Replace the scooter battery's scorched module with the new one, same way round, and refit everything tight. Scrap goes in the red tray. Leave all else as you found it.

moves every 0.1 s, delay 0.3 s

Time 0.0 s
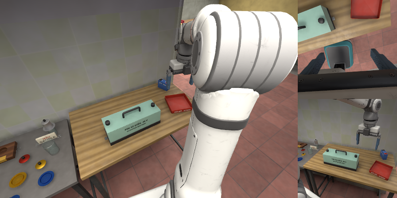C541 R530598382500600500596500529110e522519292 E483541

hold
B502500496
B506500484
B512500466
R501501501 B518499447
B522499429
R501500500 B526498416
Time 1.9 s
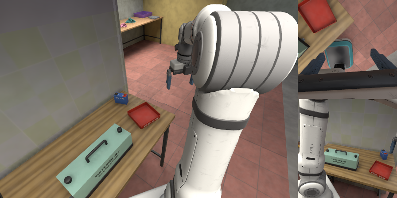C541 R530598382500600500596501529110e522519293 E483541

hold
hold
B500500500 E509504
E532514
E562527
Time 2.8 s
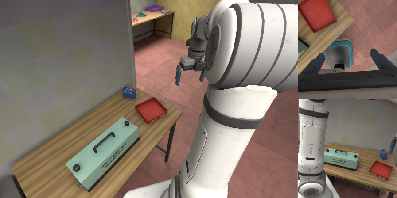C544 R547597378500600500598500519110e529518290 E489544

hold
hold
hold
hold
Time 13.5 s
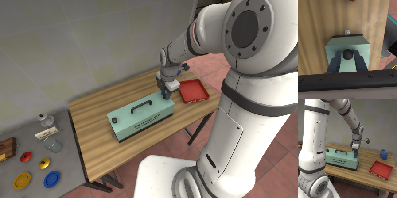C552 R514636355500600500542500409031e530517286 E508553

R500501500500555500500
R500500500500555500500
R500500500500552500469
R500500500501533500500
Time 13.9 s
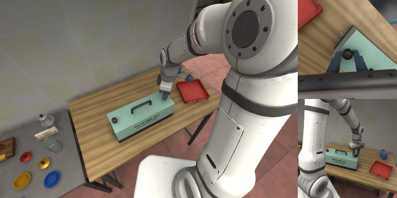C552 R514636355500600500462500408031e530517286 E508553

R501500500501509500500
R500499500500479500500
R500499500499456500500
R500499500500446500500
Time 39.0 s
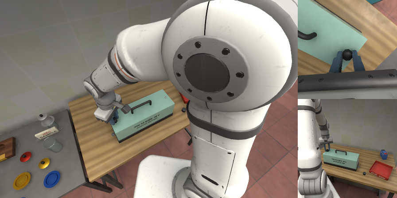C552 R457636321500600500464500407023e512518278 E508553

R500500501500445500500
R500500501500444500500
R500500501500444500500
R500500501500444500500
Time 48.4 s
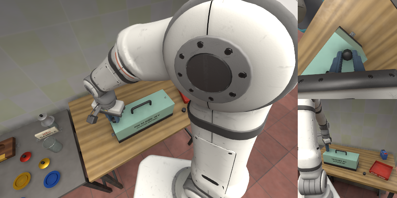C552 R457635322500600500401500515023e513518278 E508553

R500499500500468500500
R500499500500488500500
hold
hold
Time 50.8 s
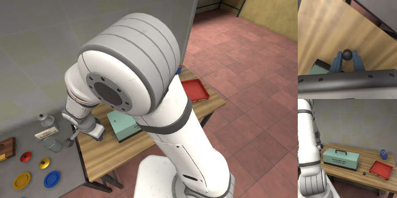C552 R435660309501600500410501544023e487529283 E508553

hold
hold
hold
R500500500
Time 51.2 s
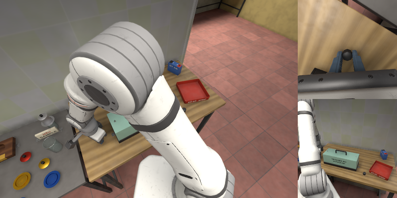C552 R435664309500600500412500548023e485531285 E508553

hold
hold
hold
R500500500500500500515
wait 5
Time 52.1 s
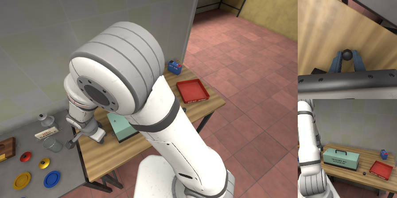C552 R435664309500600500412500547029e485531285 E508553

R500498500
R500494500
R501486500
R501476500
R503466502500502500497
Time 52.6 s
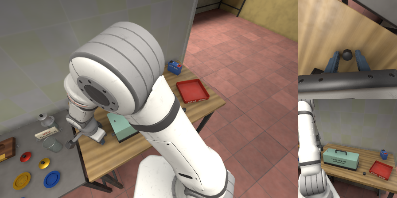C552 R435664309500600500412500547038e485531285 E508553

R508458505500505499500
R515454508500507499500
R522455512500509500500
R528460516500510500500
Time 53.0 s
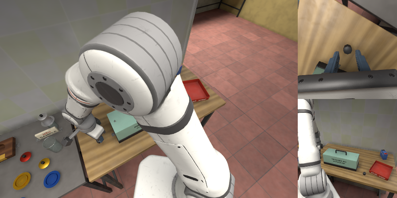C552 R436654310500600500412500548037e491527282 E508553

R533465519500511500500
R536469521500512500500
R539472522500512499500
R541475523500511499500
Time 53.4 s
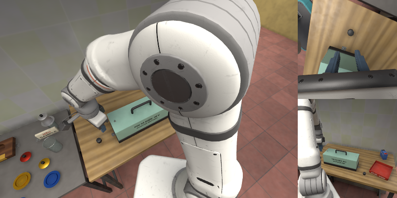C552 R444635315500600500419500559035e506519277 E508553

R541478524500511499500
R542479524500511500500
R542479524500511500500
R540481522500511499500
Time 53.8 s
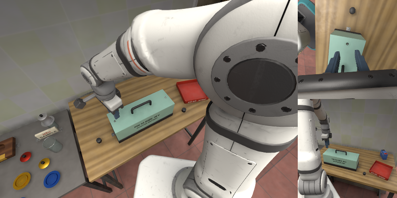C552 R461623324500600500431500572035e520515273 E508553

R534488520500509499500
R526498516500507499500
R515510509
R506521504
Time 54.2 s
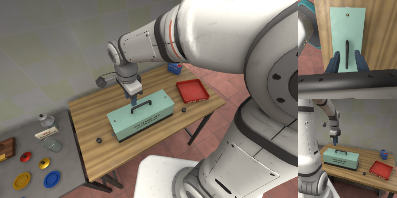C552 R478614334499600499444500583035e529514269 E508553

R502530501
R500534501
R500532500500501500500
R500525500
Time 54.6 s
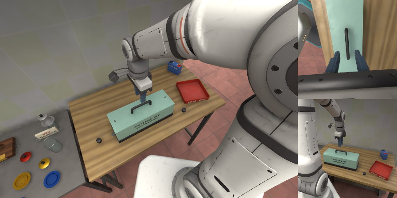C552 R486619338500600499449501586035e528514272 E508553

R500517500
R500511500
hold
hold
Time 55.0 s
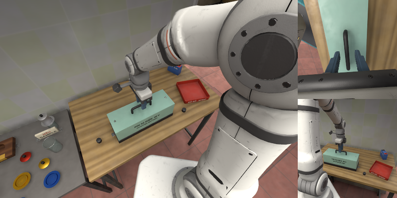C552 R486632338500600499450501587035e524516278 E508553

R500500500500500500465
hold
hold
hold
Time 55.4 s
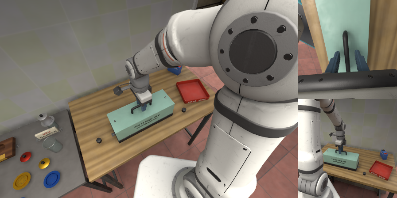C552 R486633338500600499450501587035e524516278 E508553

hold
hold
hold
hold
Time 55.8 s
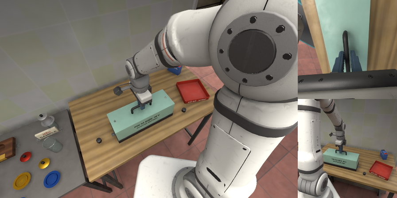C552 R486634338500600499450501587011e524516278 E508553

R500493500
R500486500
R500477500
R500471499
R500470499
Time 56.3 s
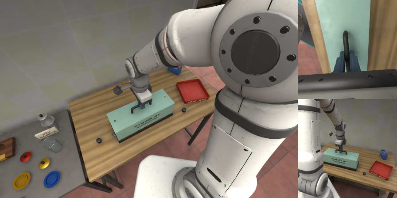C552 R486632338500600499450501587010e524516278 E508553

R500471500
R500472501
R500471500
R500471500
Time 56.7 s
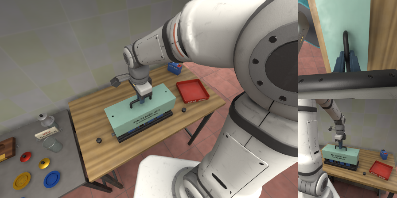C552 R486619338500600499450501586010e528514271 E508553

R500472501
R497474506
R492476514
R484485527
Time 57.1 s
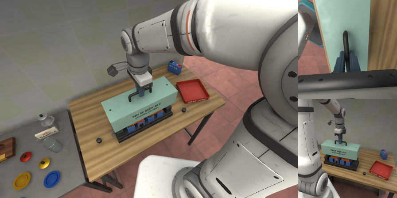C552 R486609338500600499450501586010e531514267 E508553

R478495539
R474505545
R474512545501500500500
R477523540
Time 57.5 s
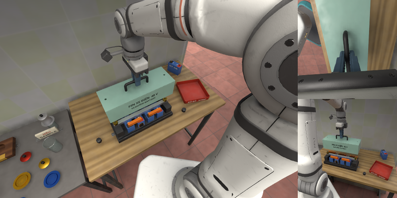C552 R481601347500600499450501586010e529514271 E508553

R480534535
R485544526
R489549518
R494549510
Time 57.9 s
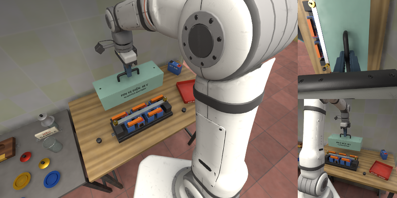C552 R470609365500600500450501586010e518519289 E508553

R497546506
R499535502
R500523500
R500514499
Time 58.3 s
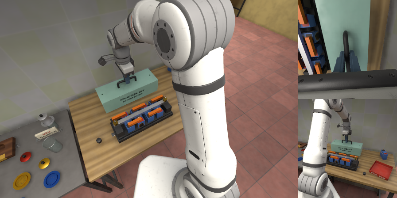C552 R466629372500600500450500586010e510527302 E508553

R500510499
R500504499
hold
hold
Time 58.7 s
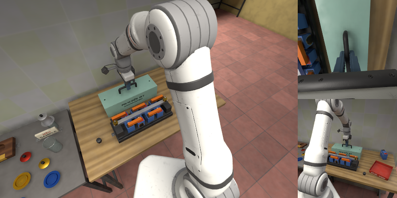C552 R466640373500600500450500586010e507530307 E508553

R500501499
R500501499500500500524
hold
hold
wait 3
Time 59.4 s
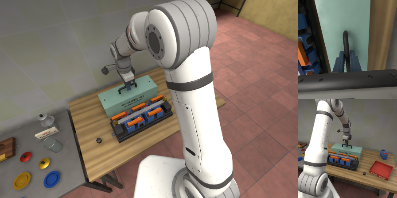C552 R466640373500600500450500587017e507530307 E508553

R500498500
R500494500
R500488500
R501481500
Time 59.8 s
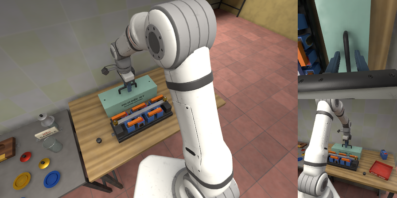C552 R466640373500600500450500587034e507530307 E508553

R501475499
R501474498
R503476496
R510484488
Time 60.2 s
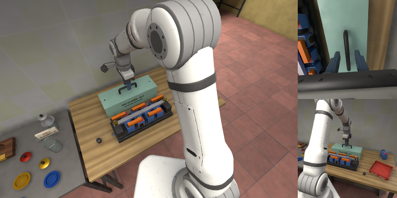C552 R466635373500600500450500587034e508529305 E508553

R518490478
R524497469
R528502464
R530505462
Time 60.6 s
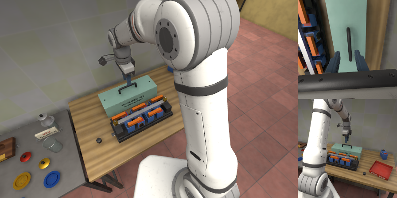C552 R468626370500600500450500587034e511525300 E508553

R530505462
R528504465
R524504470
R517503478
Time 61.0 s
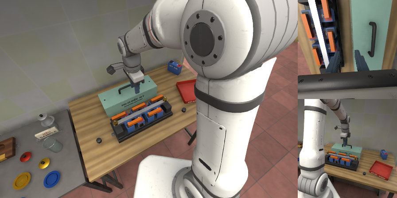C552 R479626355500600500450500586034e519519287 E508553

R510502487
R504501494
R501500499
hold
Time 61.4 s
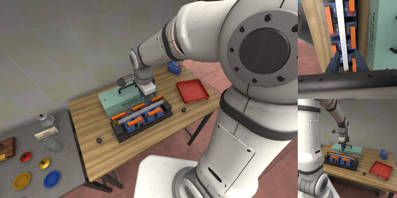C552 R490628343500600500450500587034e526515277 E508553

hold
R494500502500500500485
R488502505
R482505508
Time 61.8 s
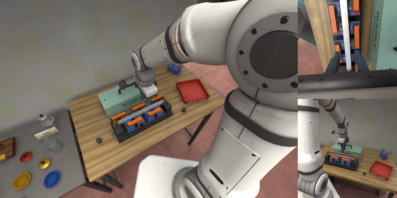C552 R491628341500600500450500587034e527515276 E508553

R479509509
R484517507
R492525504
R497528502
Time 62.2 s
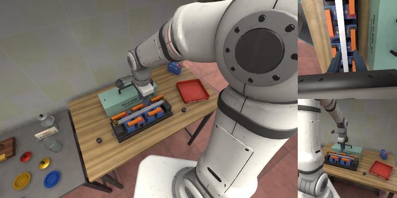C552 R486629343500600500450500587024e524516279 E508553

R499527500
R500521500
R500513500
R500506500
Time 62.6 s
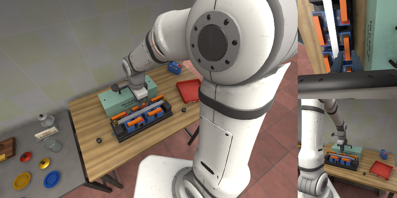C552 R482638345500600500450500587019e519519286 E508553

hold
hold
R500500500500499500481
hold
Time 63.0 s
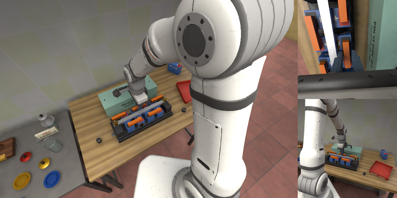C552 R482645345500600500450500587019e516520290 E508553

hold
hold
hold
hold
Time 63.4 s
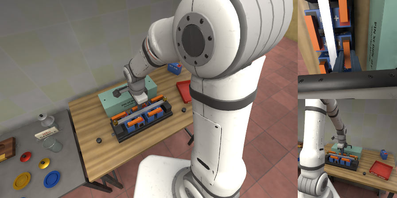C552 R482645345500600500449500586013e516520290 E508553

R500494500
R500489500
R500483500
R500481500
R500481500
R499481500
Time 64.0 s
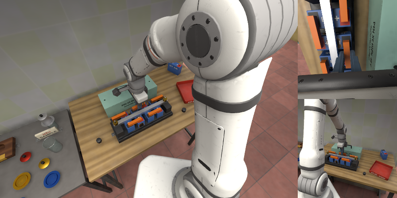C552 R482642345500600500449500586013e517520289 E508553

R490483498
R479485495
R463491492
R452497490
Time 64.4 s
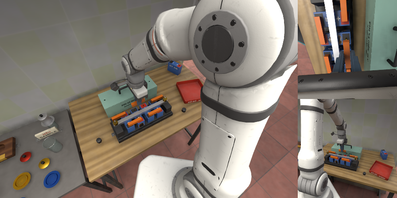C552 R481634345500600500449500586013e520518284 E508553

R446502489
R445503489
R445505489
R446508489
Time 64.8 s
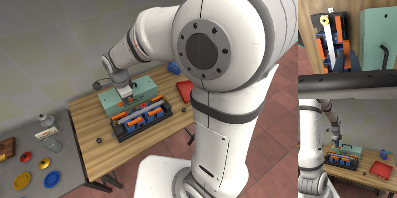C552 R464631342501600500449500586013e515519284 E508553

R448514490
R451522490
R457533492
R465541493
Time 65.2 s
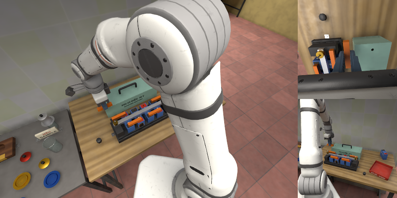C552 R441633337501600500449500586013e502523288 E508553

R477546496
R487546498
R494536499
R498525499
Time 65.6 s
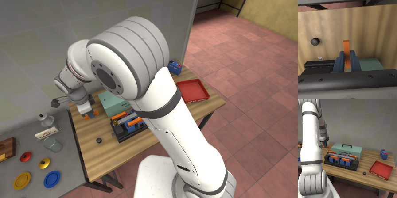C552 R424648333501600500449501586012e487533292 E508553

R500516500
R500511501
R500505500
hold
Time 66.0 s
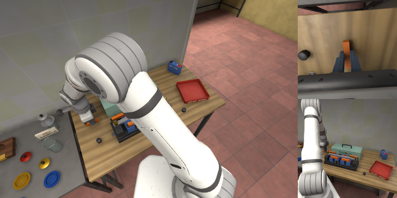C552 R421663333501600500449500586012e478540296 E508553

R501504500
hold
hold
R501502500
R501501500499500500515
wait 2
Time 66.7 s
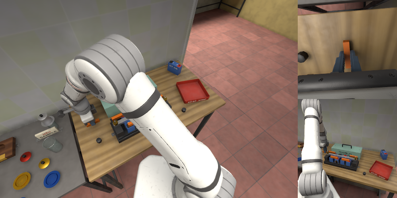C552 R421664333500600500449500586012e477541297 E508553

hold
R500498500
R500492500
R500485500
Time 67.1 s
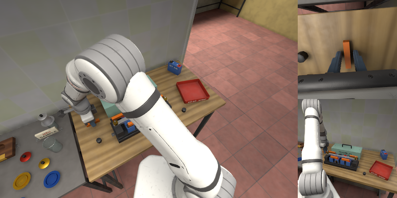C552 R421664333500600499449501586027e478541297 E508553

R502474499
R506464499501500500492
R516457497
R527456496
